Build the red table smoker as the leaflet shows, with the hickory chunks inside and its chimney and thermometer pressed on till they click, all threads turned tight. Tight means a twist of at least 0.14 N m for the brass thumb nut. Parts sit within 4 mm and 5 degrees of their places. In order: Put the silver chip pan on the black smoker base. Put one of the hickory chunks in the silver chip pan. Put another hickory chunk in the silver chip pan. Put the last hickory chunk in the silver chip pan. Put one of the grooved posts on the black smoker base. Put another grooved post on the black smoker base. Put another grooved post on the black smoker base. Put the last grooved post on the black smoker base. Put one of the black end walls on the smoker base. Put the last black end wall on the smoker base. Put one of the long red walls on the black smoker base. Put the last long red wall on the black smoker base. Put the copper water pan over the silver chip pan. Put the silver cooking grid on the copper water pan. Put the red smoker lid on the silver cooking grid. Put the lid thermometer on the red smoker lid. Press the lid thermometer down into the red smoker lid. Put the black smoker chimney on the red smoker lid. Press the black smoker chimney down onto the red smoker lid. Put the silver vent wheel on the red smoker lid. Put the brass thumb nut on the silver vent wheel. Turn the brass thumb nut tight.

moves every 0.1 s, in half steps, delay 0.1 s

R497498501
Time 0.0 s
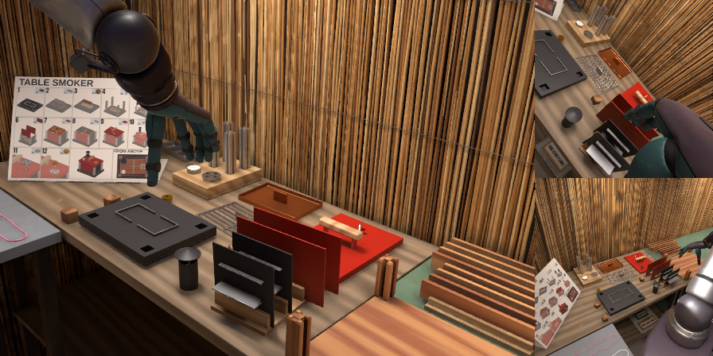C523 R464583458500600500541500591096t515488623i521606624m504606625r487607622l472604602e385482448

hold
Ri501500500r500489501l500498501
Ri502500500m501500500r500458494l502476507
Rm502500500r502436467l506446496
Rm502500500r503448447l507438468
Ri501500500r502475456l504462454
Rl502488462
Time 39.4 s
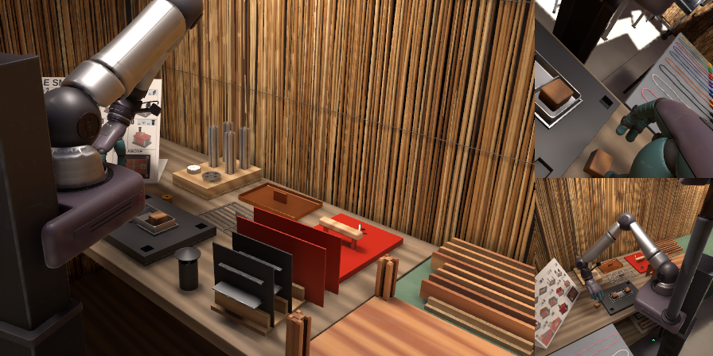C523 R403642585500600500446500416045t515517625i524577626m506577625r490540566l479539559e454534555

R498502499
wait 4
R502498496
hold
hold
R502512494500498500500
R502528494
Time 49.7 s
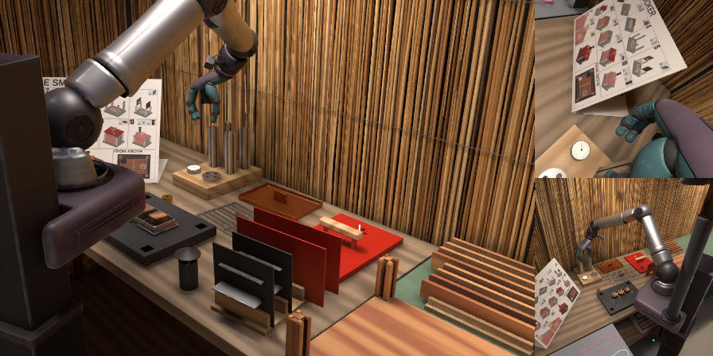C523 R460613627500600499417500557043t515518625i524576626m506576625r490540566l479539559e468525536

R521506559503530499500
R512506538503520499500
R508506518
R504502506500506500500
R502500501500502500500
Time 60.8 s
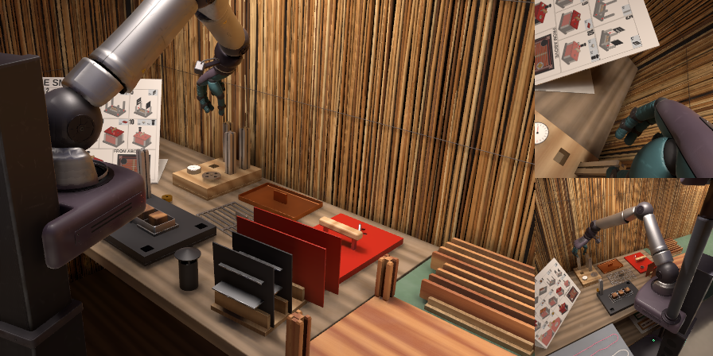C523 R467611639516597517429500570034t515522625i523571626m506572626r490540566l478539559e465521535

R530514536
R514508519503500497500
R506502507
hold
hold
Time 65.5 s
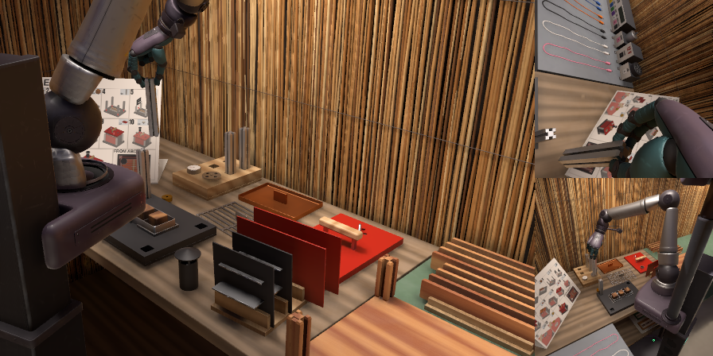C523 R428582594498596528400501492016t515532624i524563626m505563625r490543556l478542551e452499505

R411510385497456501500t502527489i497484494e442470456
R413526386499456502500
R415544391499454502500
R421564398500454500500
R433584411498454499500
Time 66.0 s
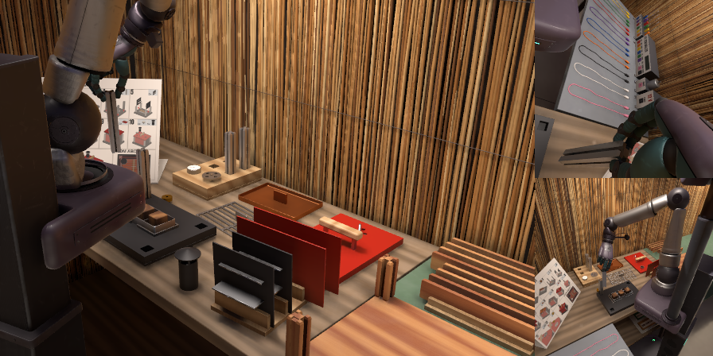C523 R409586572490596526408500462016t515532624i523563625m505563625r490543556l478542551e441493496

R445602425498454499500
R458612444499456502500
R473614461499460502500
R485600474500466500500
R491580485500474500500
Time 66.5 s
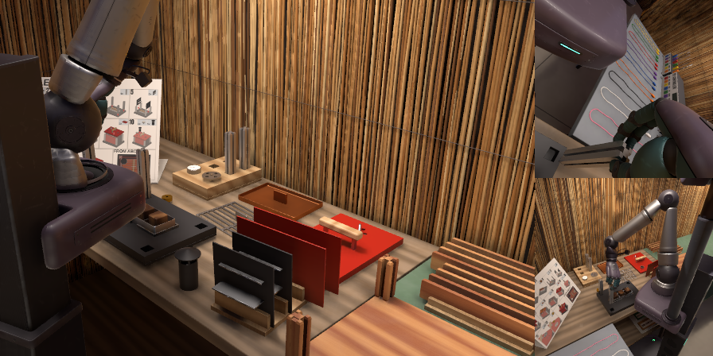C523 R399608560482596521423500436016t515532624i523563625m505563625r490543556l478542551e451499506

R495554491500482500500
hold
hold
hold
hold
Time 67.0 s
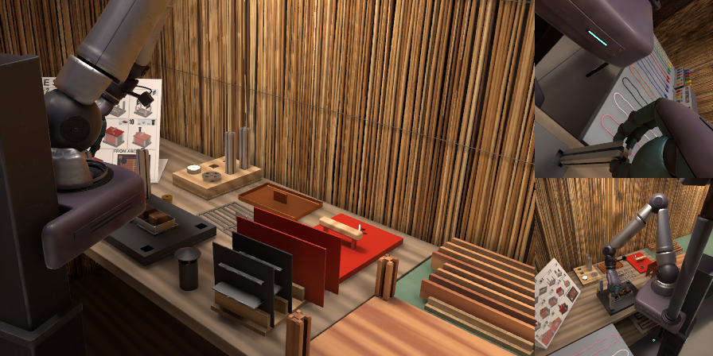C523 R398617559480596519430500428016t515532624i523563625m505563625r490543556l478542551e458505517

R501500498
R503504497
R506506496499500502500
R506510496
R503512497
R501512498
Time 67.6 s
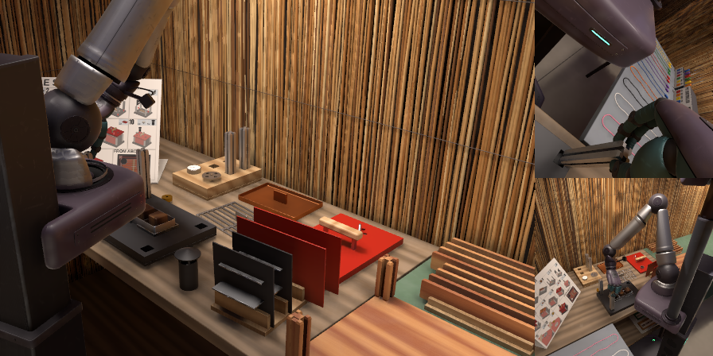C523 R398618558480596518430499428016t515532624i523563625m505563625r490543556l478542551e459506518

R501514498
R501514498
R502514496
R500512496
R499512497
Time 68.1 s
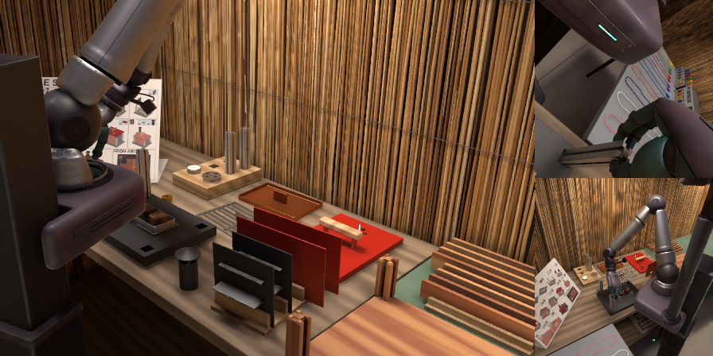C523 R398621559480596518430499428016t515532624i523563625m505563625r490543556l478542551e460508520

R499514497
R501514498
R501514498
R502510496
hold
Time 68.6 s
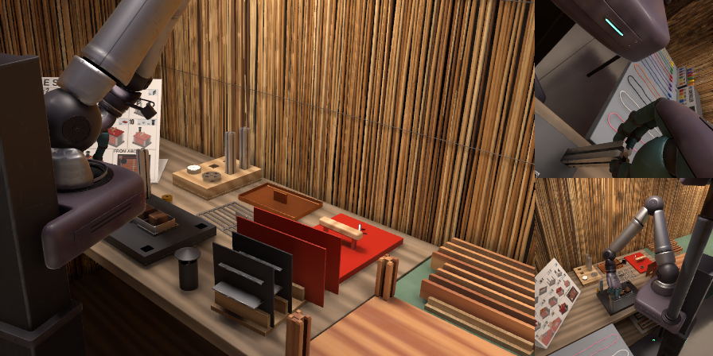C523 R398624558480596518430499428016t515532624i523563625m505563625r490543556l478542551e461510522

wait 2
Rt502524491i498486495m500488495
R500498500t501511497i499493498m500494498
Rt500499500i500501500m500501500
R499496497t500498500i500503500m500503500
Rt500496500i500505500m500505500
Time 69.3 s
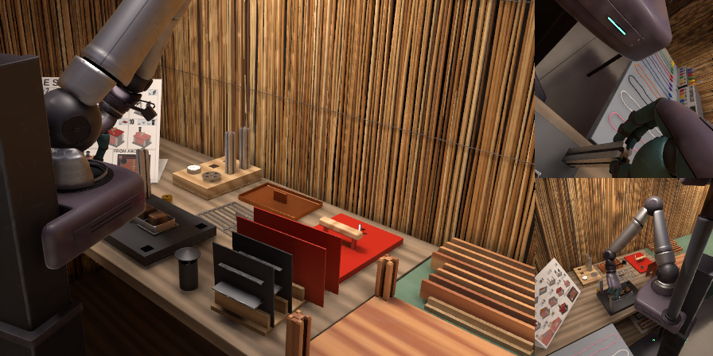C523 R398624559480596518430499428018t514530624i523563625m505563625r490543556l478542551e462510523

R499494497t501492500i500509500m500509500r500499502l500499501
R499478497i500506500m500506500r500498506l501498505e486484488
R504460502500502500500m501503500r500498504l501499504
R520446515500512500500t500499500r500497504l501498504
R542444535500524500500r500498504l500499504
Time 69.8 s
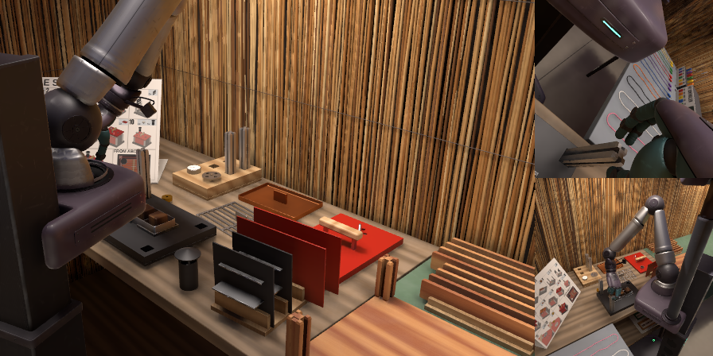C523 R398622559480596518430499428034t515522624i523571625m506572625r490541560l478540554e460508521

R566452555500536500500l500499504
R580464572500544500500
R592476581500550500500r500500502
R595482585500552500500i501500500l501500501
R598486586500552500500
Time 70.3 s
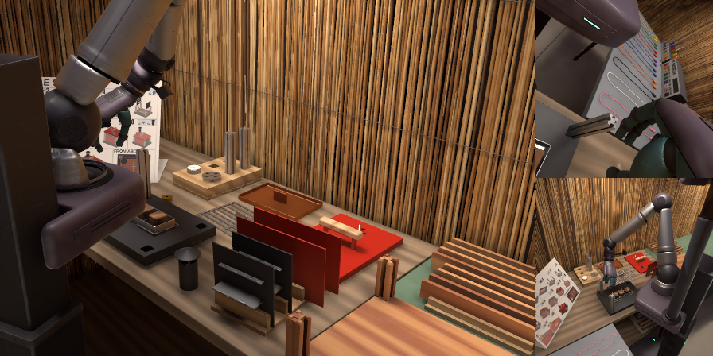C523 R411613570485596522415499447034t515522624i523571625m506571625r490539564l478539559e460505512

R596488587501552498500r500501501
R598492588501552498500
R596494587501552498500
R596494587503552499500e515518515
R596496587503552499500e514518519
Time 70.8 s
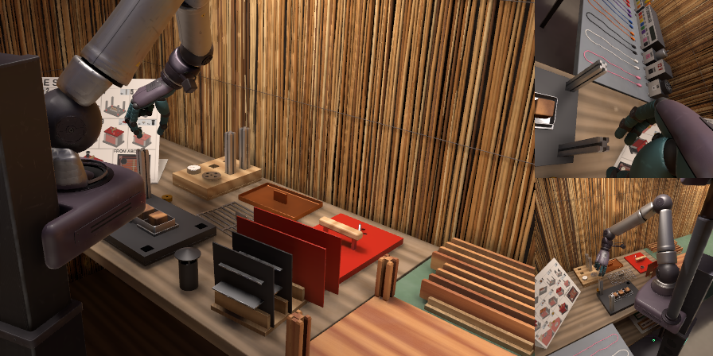C523 R432611587494596526402499481034t515522624i524571625m506571625r490540566l479539560e464508512

R598496588503552499500e513520525
R596498587501552498500
R598498588501552498500
R595500589501550498500
R595500589501552498500
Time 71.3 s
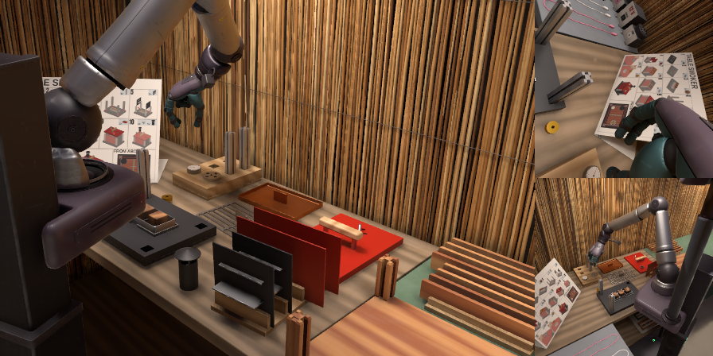C523 R452610605504596526401499517034t515522624i524571625m506571625r490540566l479539560e467512517

R595502589501552498500
R595504589503552499500
R595506589503550499500
R589508583503548499500
R581510575501544498500
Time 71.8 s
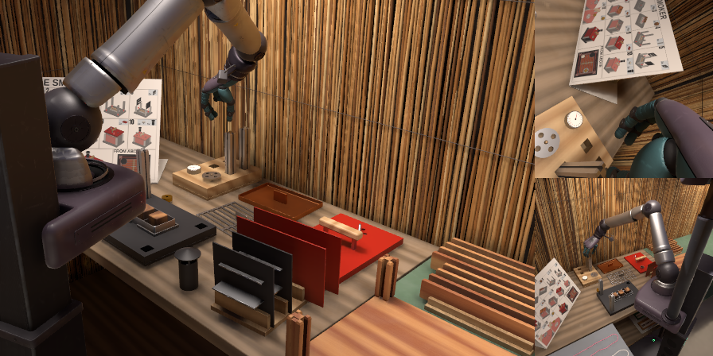C523 R473611623513596523414500550034t515522624i524571625m506571625r490540566l479539560e470519525

R562512558501536498500
R545512543501526498500
R527508524
R512504512
hold
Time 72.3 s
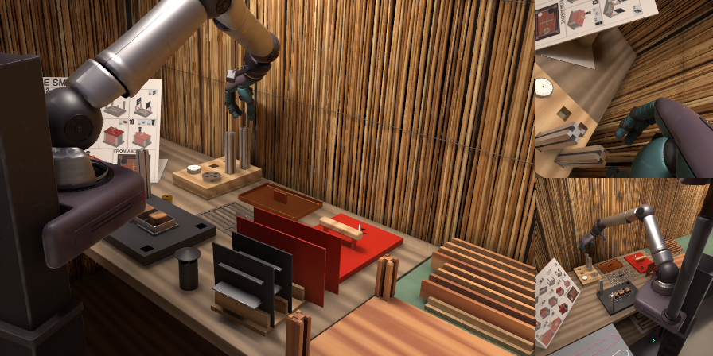C523 R486614634519596519428500569034t515522624i524571625m506571625r490540566l479539560e470525533

R500500500500502500500
hold
R499498497
hold
R497506497
R496518498
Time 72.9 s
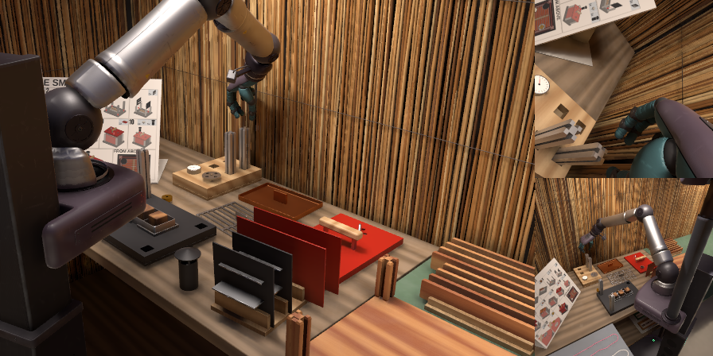C523 R486614635519596519429500570034t515522624i524571625m506571625r490540566l479539560e470525534

R494534500
R496548500
R496550498
R498546499
R499532497
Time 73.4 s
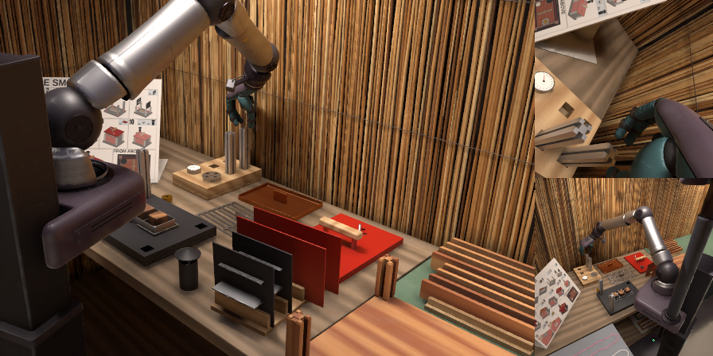C523 R486621635519596519429500570034t515522624i524571625m506571625r490540566l479539560e472528535

R499518497
hold
hold
hold
Rt500505500i500495500m500495500
hold
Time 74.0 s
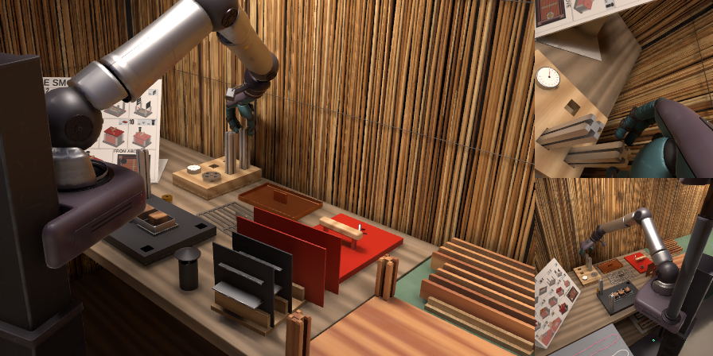C523 R486625635519596519429500570034t515522624i524571625m506571625r490540566l479539560e473531536

Rt500505500i500495500m500495500
Rt500505500i500494500m500495500
Rt500504500i500495500m500495500
Rt500504500i500494500m500495500
Rt500501500i499499500m500499500
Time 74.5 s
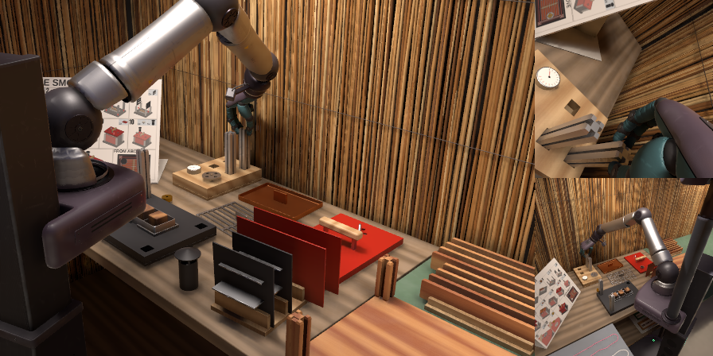C523 R486625635519596519429500570020t515529625i524564626m506564626r490540566l479539560e473531536

Rt501511497i499495498m500495498r500500499l500500499
Rt502522492i498490496m499491495r500500497l500500497
Rt503529489i498486495m499487494l501500497
R498496499r500500497
R499478497i498485495m500487494r500500497l501501497
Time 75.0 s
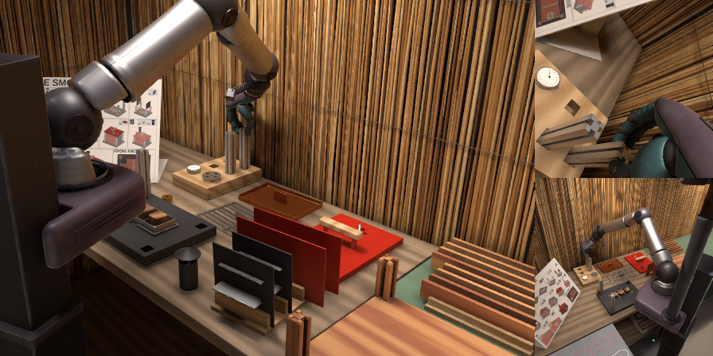C523 R486625635519596519429500570016t515531624i524562625m506562625r490540563l479539557e473531536

R500458496t503527489
R505430487r500500497
R512414472r500500497l500500498
R520418437
R522436401r500501498l500500498
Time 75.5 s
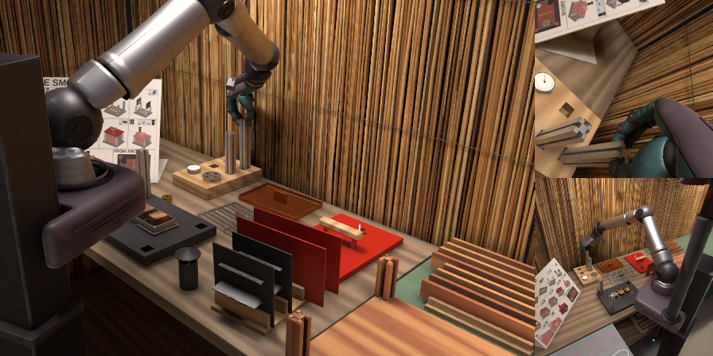C523 R486617634519596519429500570016t515531624i525562625m507562625r490540560l479540554e471526533

R521456372e494434404
R515468359e490436398
R510476357r499501499l500501499e485440396
R504480354e478444396
R501482353e471448399
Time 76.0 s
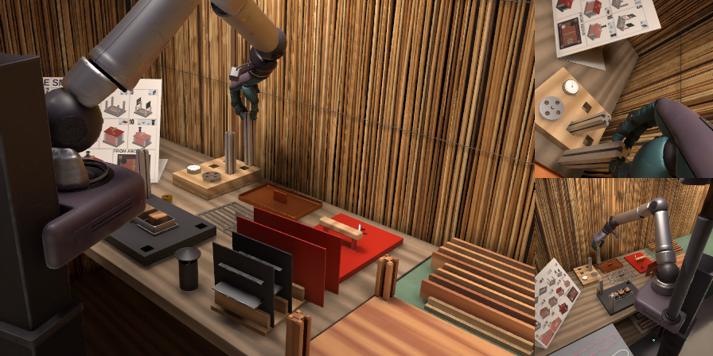C523 R490607610520596520429500570016t515531624i525562625m507562625r490541558l479540552e469512514

R497482351r500501499l500501499
R492484352
R490486353
R485490353
R480492355
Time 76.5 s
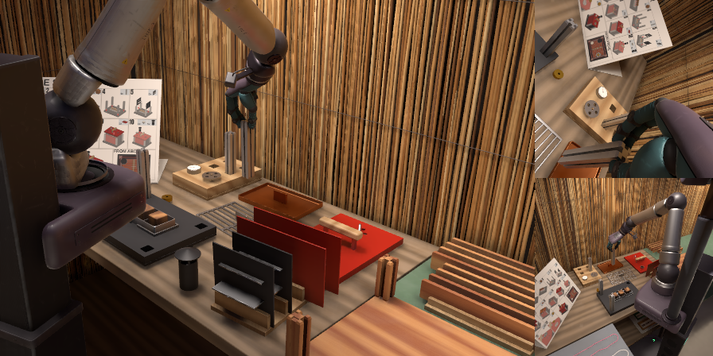C523 R488604581520596520429500570016t515531624i525562625m507562625r490542556l478542551e461502494

R471498356
R461506360
R440522378
R424540401
R413554438
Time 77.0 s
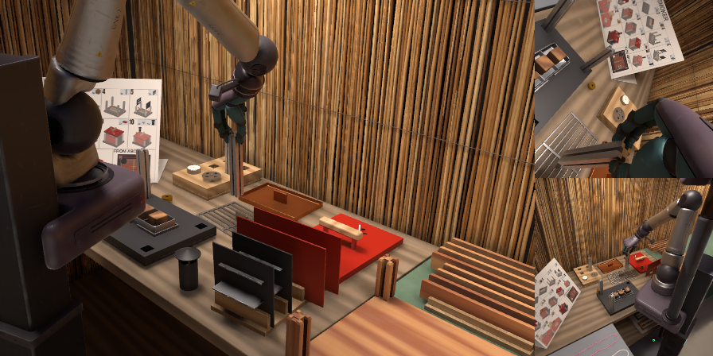C523 R481604553520596520429500570016t515531624i525562625m507562625r490542556l478542551e446495481

R413562470
R425554493
R443542502
R466524503
R482512501
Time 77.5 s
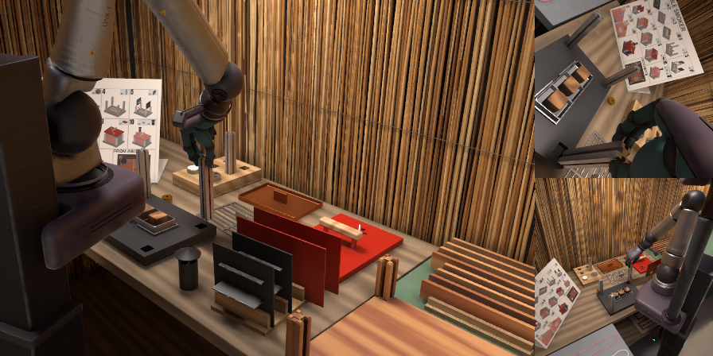C523 R466615546519596519429500570016t515531624i525562625m507562625r490542556l478542551e443494479

hold
hold
hold
Rt504527489r500501499
hold
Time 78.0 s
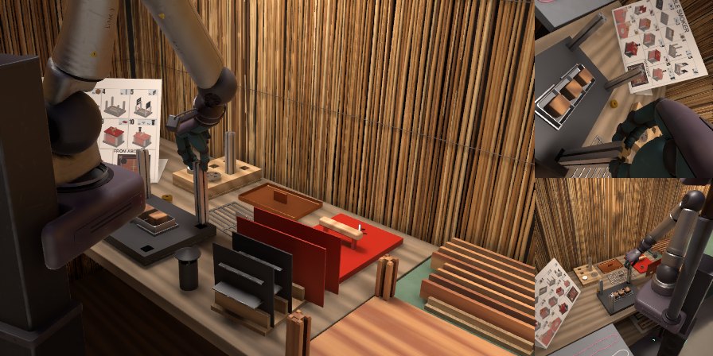C523 R463617546519596519429500570016t515531624i525562625m507562625r490542556l478542551e444495479

R500500500
hold
hold
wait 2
R497504501499498502500
R497508501500498504500
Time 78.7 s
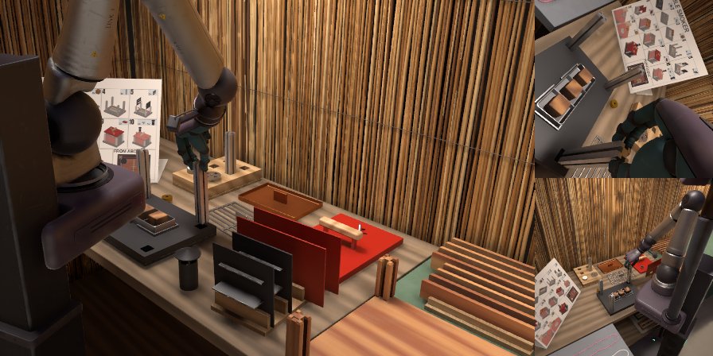C523 R464617547519596519429500570016t516531624i525562625m507562625r490543556l478542551e445495479

R499512502
R500512500
R500514500
R498514499
R498514499
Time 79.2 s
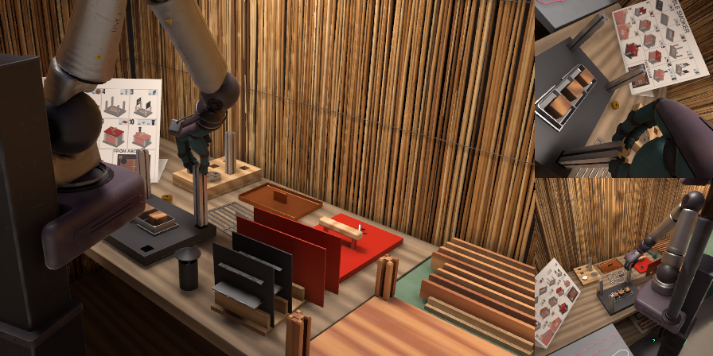C523 R463619547517597520428499570016t516531624i525562625m507562625r490543556l478542551e449497478

R498514499
R498514499
R500514500
R498514499
R499514497
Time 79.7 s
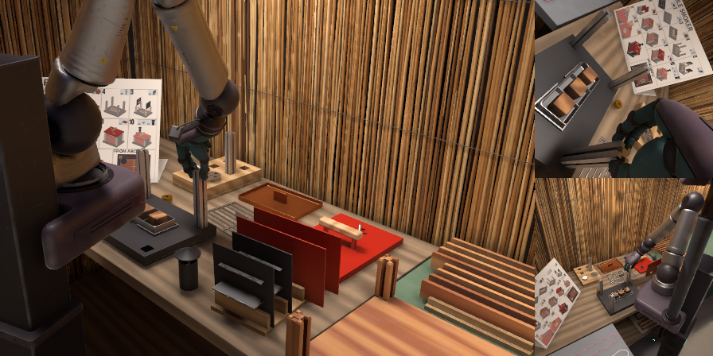C523 R463622547517597519428499570016t516531624i525562625m507562625r490543556l478542551e453499478

R499510497
hold
hold
hold
Rt502517495i498491497m499492497
Rt500503500i500498500m500498500
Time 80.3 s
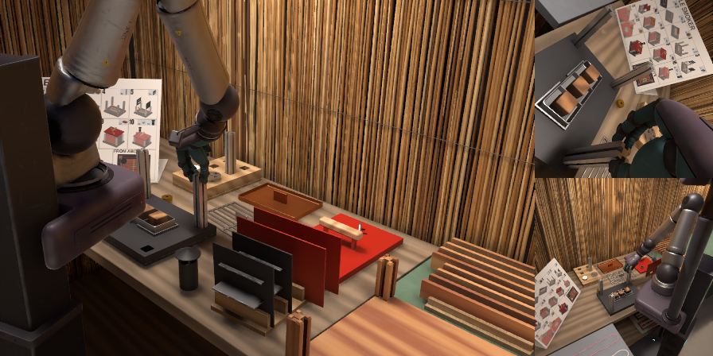C523 R463624547517597519428499570016t516531624i525562625m507562625r490543556l478542551e455500477

Rt500498500i500502500m500502500
R500500500t500497500i500504500m500504500
R500500500t500493499i500509499m500508499r500499501l500499501
Rt500492500i499509500m500508500r500499502
Rt500495500i499505500m499505500r500499505l500499504
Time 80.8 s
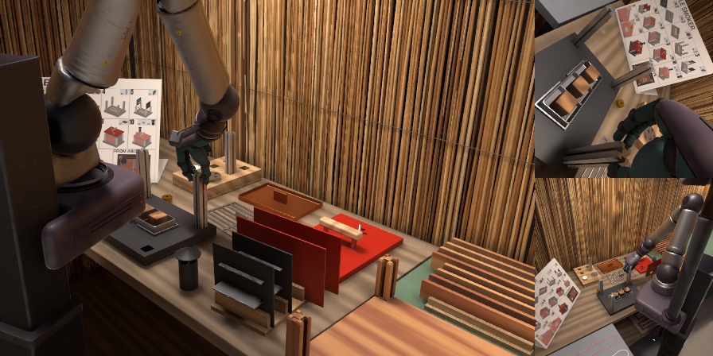C523 R463624547517597519428499570028t515525624i525568625m507568625r490542556l478541551e455500478

Rr500499504l501499504
Rr500499507l501499506
hold
Rr500499505l500499504
Rr500500502l500500502
